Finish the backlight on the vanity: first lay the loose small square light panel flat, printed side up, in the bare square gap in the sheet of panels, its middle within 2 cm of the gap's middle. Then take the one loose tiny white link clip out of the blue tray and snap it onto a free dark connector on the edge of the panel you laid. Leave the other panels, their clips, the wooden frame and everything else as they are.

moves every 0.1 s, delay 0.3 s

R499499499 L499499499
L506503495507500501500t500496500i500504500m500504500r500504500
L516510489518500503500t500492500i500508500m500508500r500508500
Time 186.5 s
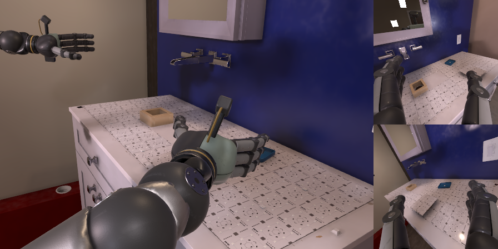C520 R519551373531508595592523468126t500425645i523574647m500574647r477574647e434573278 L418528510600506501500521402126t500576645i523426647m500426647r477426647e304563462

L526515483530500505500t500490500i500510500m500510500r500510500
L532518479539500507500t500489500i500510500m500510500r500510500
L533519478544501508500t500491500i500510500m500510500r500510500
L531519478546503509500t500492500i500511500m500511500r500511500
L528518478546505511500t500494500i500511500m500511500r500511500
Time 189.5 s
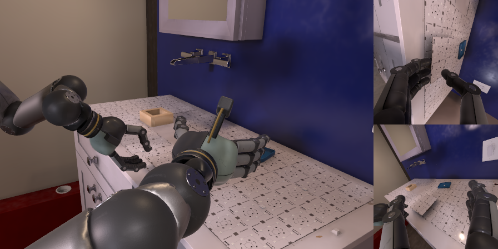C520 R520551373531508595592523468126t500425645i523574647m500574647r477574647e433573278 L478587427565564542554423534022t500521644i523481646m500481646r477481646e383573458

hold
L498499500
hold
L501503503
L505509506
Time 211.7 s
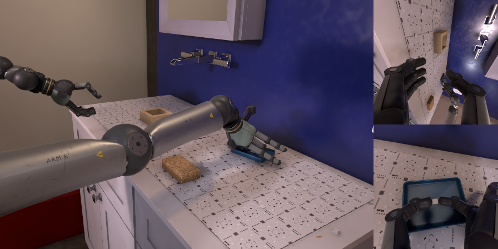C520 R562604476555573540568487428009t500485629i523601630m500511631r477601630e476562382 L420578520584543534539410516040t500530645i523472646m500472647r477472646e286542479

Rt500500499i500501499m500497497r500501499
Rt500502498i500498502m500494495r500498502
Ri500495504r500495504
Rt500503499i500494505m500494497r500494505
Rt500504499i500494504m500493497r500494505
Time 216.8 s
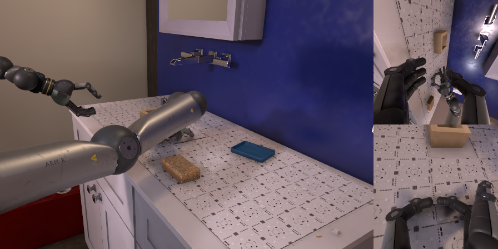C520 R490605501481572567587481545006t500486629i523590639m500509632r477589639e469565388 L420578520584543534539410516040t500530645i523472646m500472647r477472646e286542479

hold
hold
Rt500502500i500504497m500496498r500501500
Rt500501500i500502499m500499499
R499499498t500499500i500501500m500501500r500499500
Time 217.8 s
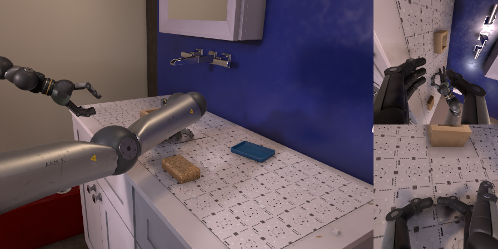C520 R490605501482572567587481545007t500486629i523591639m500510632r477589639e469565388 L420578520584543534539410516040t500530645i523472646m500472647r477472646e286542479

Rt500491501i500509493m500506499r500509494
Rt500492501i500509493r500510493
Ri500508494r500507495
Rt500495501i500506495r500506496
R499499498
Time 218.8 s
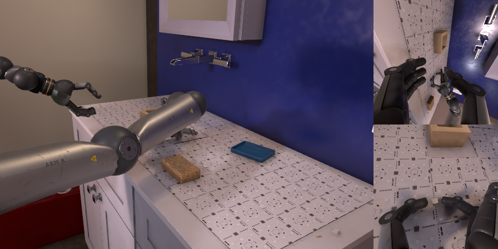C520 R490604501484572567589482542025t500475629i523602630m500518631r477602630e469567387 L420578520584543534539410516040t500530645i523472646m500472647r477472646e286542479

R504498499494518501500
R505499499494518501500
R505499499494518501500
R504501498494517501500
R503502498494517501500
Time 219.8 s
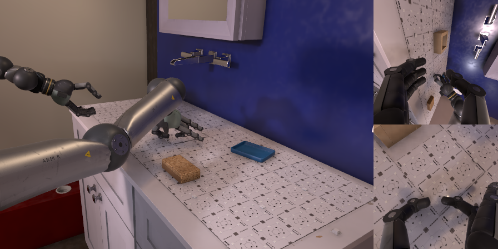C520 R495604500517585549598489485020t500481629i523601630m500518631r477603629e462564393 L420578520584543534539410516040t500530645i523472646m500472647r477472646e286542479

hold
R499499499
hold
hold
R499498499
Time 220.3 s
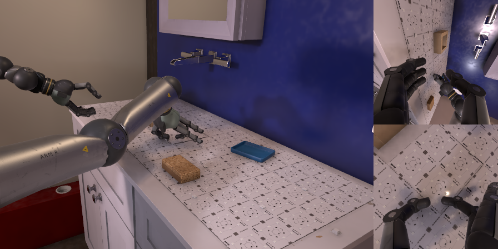C520 R495604500520586546597489480019t500481629i523601630m500518631r477603629e462563394 L421578520584543534539410516040t500530645i523472646m500472647r477472646e286542479

R499497500
R499498501
R499500500
hold
hold
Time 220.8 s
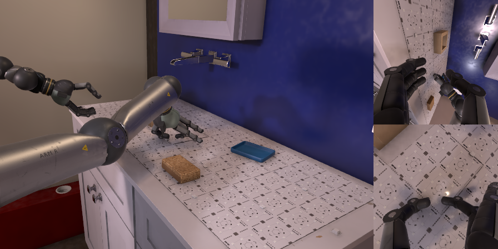C520 R495604500520586546597489480019t500481629i523601630m500518631r477603629e461562394 L421578520584543534539410516040t500530645i523472646m500472647r477472646e286542479

hold
R499499498
hold
R500499497
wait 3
R499501498
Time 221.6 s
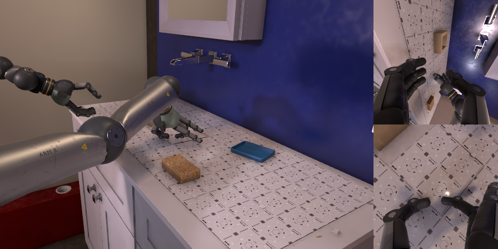C520 R495604501520586546597489480019t500481629i523601630m500518631r477603629e461562394 L420578520584543534539410516040t500530645i523472646m500472647r477472646e286542479

R499503498
R499506498
R500508498t500499501
R500510498
R501513497
R501515497t500496504
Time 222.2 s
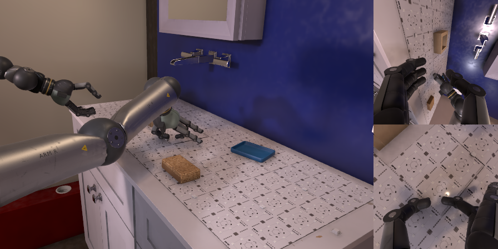C520 R495605501520586547597489480018t500482627i523601630m500518631r477603629e461563394 L420577520584543534539410516040t500530645i523472646m500472647r477472646e286542479

R502516497t500495506
R503516496t500494507
R503516496t500492508
Rt500491509
Rt500490510
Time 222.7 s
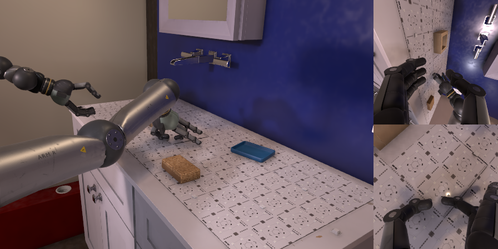C520 R494606501519586548597489480015t500485624i523601630m500518631r477603629e461564394 L420577520584542534539409516040t500530645i523472646m500472647r477472646e286542479

Rt500489511
R503517496t500488512
R503519497t500487512
R503520497t500486512
R503521497t500485512
L501500500
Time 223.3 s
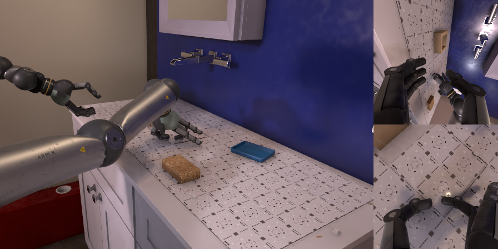C520 R494605501519586548597490480016t500484625i523601630m500518631r477603629e461564394 L420577520584542534539409516040t500530645i523472646m500472647r477472646e286542479

Rt500484513
Rt500483513
hold
Rt500482512
R502523498t500481512
Rt500481511
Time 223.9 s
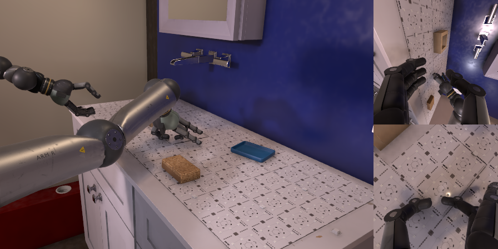C520 R494605500519586548597490480017t500484627i523601630m500518631r477603629e461564394 L420577520584542534539409516040t500530645i523472646m500472647r477472646e286542479

hold
Rt500480511
R502521498t500480511
R503516498
R503511498t500480510
R502505498
R501497499
R499487500t500486507
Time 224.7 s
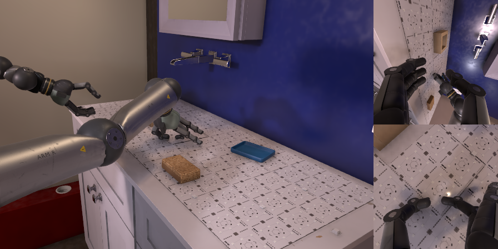C520 R495604500518586547597490480021t500479630i523601630m500518631r477603629e461563394 L420577520584543534539410516040t500530645i523472646m500472647r477472646e286542479

R497485500t500491504
R498489498t500504498
Rt500513494
Rt500514493
R500499498
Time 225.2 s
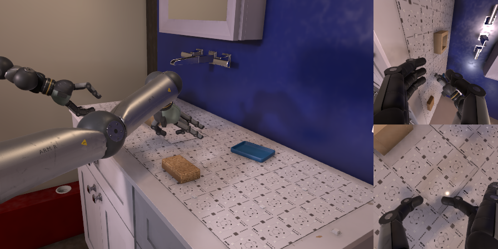C520 R495600501519586546597489480035t500466637i523601630m500518631r477603629e461559395 L420578520584543534539410516040t500530645i523472646m500472647r477472646e286542479

R499499499
R500498497t500498498m500504500
R506492491502499499500t500494499m500508500
R513484484504498499500t500490500m500511500
R517479476506496500500t500488501m500512501
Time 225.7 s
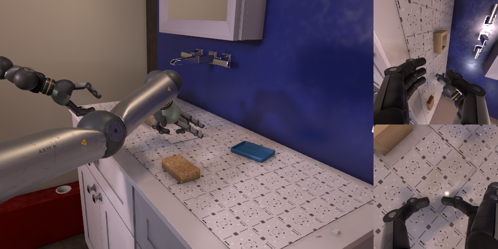C520 R495599500520586546597489480022t500479630i523601630m500518631r477603629e461559395 L421577520584543534539410516040t500530645i523472646m500472647r477472646e286542479

R518476471507495500500t500488505m500512505
R515479471506495500500t500487509m500512509
R510483475505495500500t500489512m500510512
R508485478506496500500t500492510m500507510e519502480
R509484477506496500500e531490467
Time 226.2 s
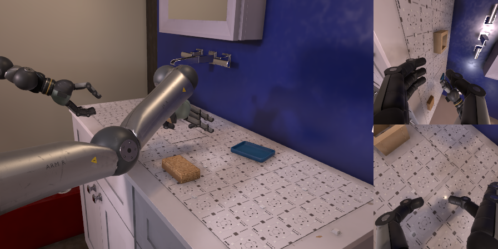C520 R504589489517581556598489485054t500464634i523601630m500536636r477603629e471566386 L421577520584543534540410516040t500530645i523472646m500472647r477472646e286542479

R506487472505495500500m500501502e534488460
R504490470505495500500e529495460
R504489469506495500500e523503462
R505486466506495500500e520504461
R505486464506495500500t500500499e518503460
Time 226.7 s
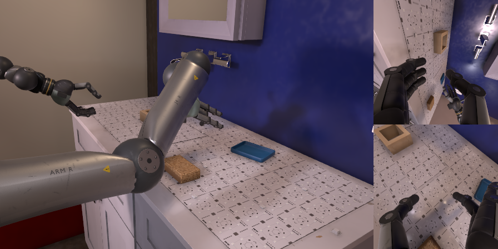C520 R508582477514575565599490491070t500455644i523601630m500543645r477603629e483565373 L421577520584543534539410516040t500530645i523472646m500472647r477472646e286542479

R504488469505496500500e515498464
R502492478503498501500e509498476
R500495489e504497489
R499498497500499500500
hold
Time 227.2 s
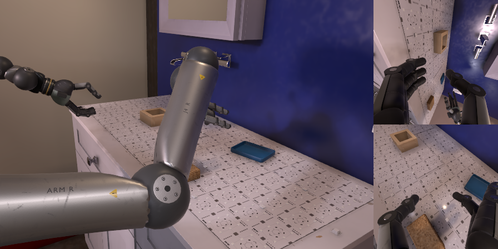C520 R511575460509567573599490498070t500456643i523601630m500543645r477603629e495567349 L421577520584543534540410516040t500530645i523472646m500472647r477472646e286542479

hold
hold
R500499499
R501499499
hold
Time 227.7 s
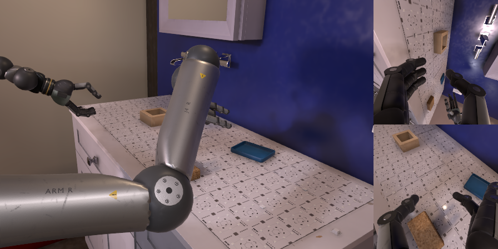C520 R511575460508568573599490498070t500456643i523601630m500543645r477603629e495566349 L420578520584543534539410516040t500530645i523472646m500472647r477472646e286542479

hold
hold
hold
hold
hold
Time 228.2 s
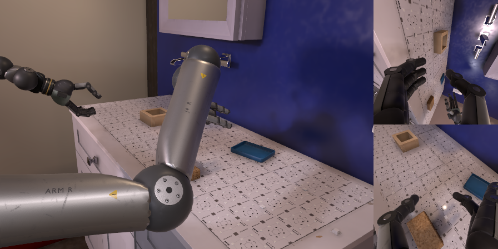C520 R512575460508568573599490498070t500456643i523601630m500543645r477603629e495566349 L421578520584543534539410516040t500530645i523472646m500472647r477472646e286542479

hold
hold
hold
hold
hold
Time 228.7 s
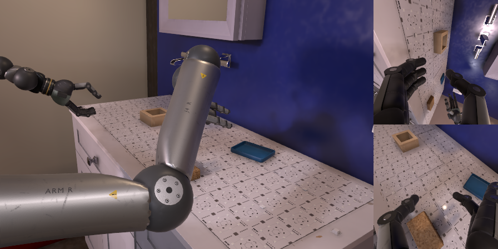C520 R512575460508568573599490498070t500456643i523601630m500543645r477603629e495566349 L420578520584543534539410516040t500530645i523472646m500472647r477472646e286542479

done
